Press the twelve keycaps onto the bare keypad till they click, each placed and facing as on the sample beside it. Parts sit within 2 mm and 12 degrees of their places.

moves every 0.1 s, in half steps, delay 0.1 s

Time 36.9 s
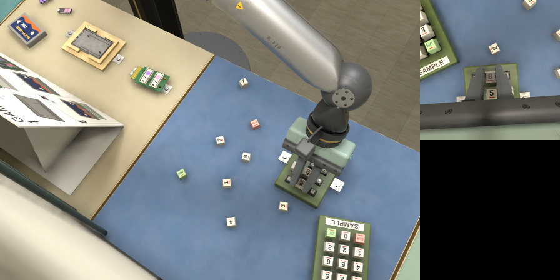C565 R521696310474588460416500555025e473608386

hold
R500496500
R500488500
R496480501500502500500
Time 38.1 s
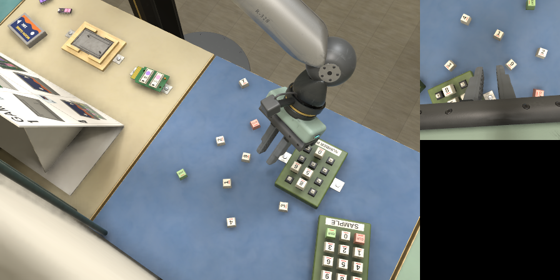C565 R503690326454583469445500584019e469596391

R431524563497546511500e494498500
R451528546498534509500e496508495
R473526527500520506500
R487518512501510504500
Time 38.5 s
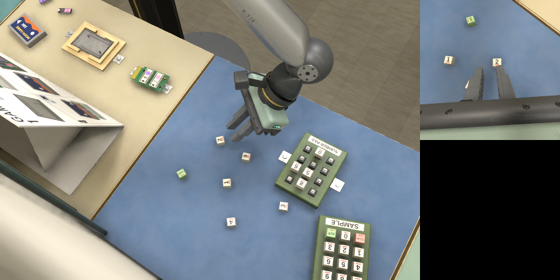C565 R489694339439578485476501597019e467594392

hold
hold
hold
R491510498500500500511
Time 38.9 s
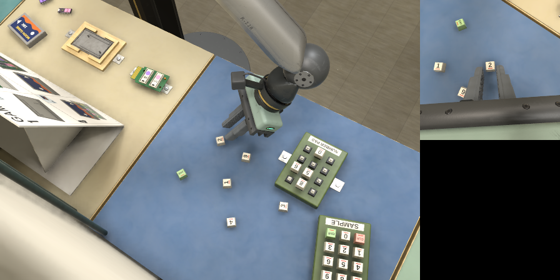C565 R487697341437577488480500598019e467595391

R480518496
R475524495
R477524494
R484520496
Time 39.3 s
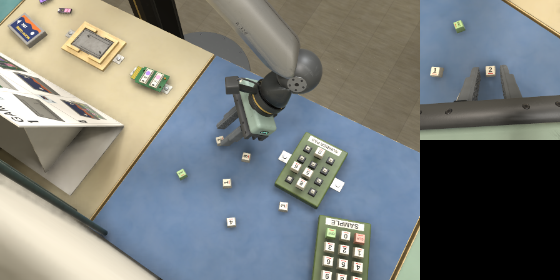C565 R484700340437577488481500598030e466597390

R491514498
R496508499
hold
hold
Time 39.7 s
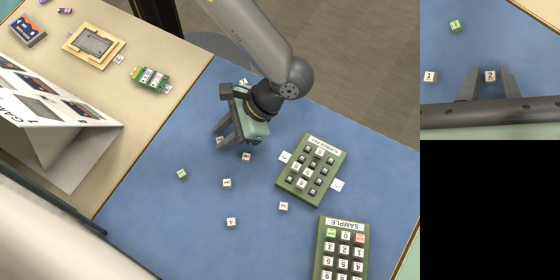C565 R481703340437577488481500598030e465598389

hold
R502500499500500500470
hold
hold
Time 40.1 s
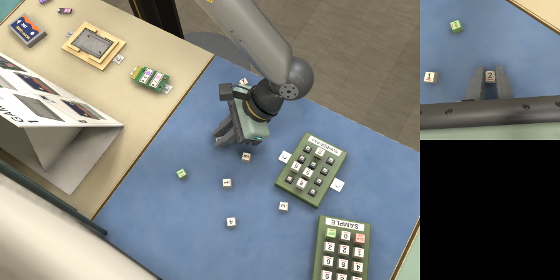C565 R481703339437577488481500598015e465598389

hold
R500494500
R500484500
R506470498500498500500
R517456493500492500500e495478512
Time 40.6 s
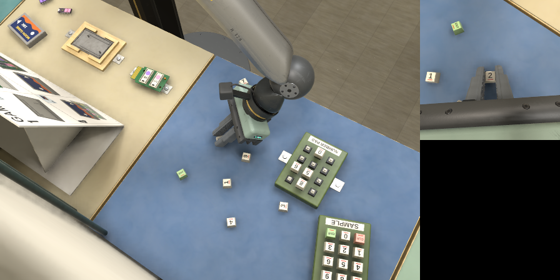C565 R481702339437577488480500598015e465597390

R537452485500482500500
R563454473500468500500
R589464463500456500500
R604480458500450500500e540508501
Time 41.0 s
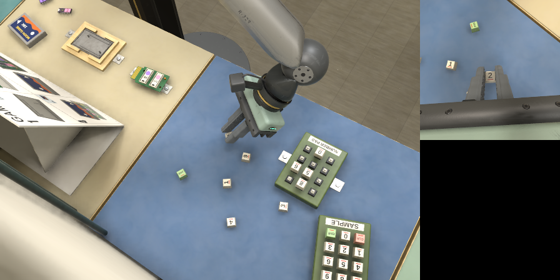C565 R489692336440577479467500594015e467593393

R611494454500446500500e541520496
R613500453499444498500e541522496
R606502458498448499500e536520495
R590508465498456501500e529524493
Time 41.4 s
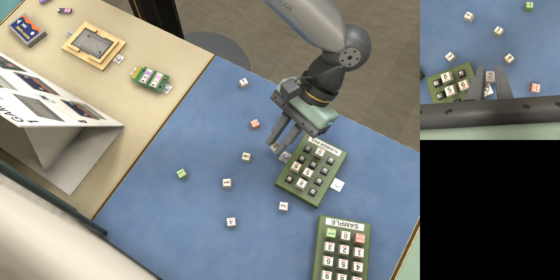C565 R513689326453577458433499574015e476596392

R563512475500470500500
R535512485499482498500
R515508493499492498500
hold
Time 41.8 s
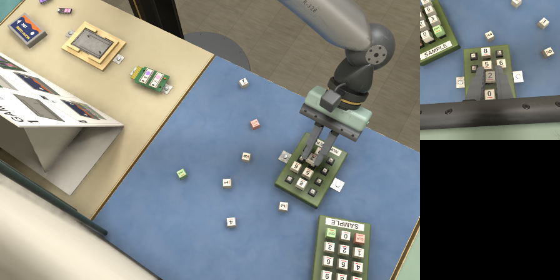C565 R528691321464577447417500556015e481600391

hold
hold
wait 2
R502508499500498500500
R502514499
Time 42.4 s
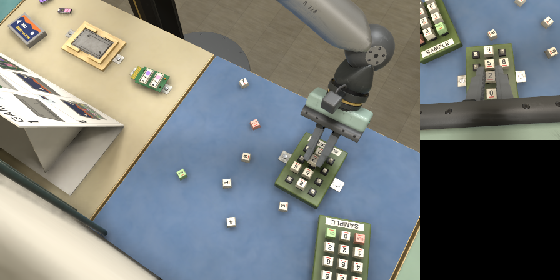C565 R528692321465577447417500555015e482601391

R502516499500498500500
R500514500
R500516500
R500516500
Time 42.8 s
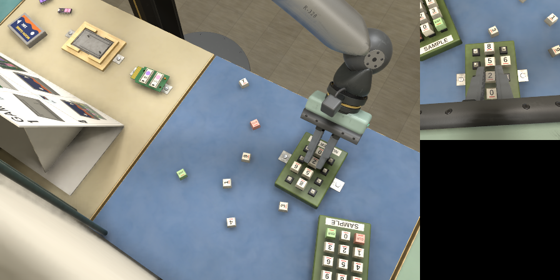C565 R529695321466577447416500554015e482602391

R500520500
R500526500
R500526500
R500524500
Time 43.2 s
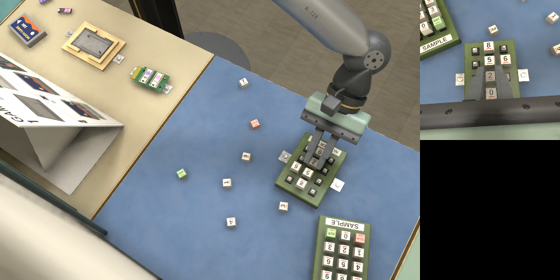C565 R529696321465576445416500554015e483603391

R500514500
R499502498
R499500498
R500498500
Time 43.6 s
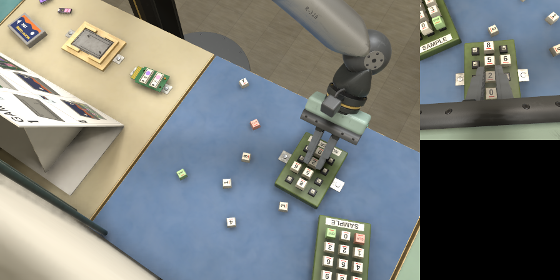C565 R529696321466577446416500554015e483602391

hold
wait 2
R500498500500500500510
R500498500500500500504
hold
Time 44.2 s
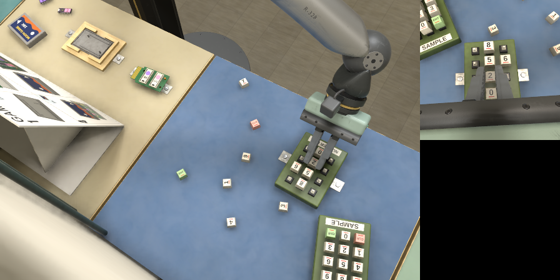C565 R529696321466577447416500554025e482602391

hold
R500500500
R500494500
R500484500
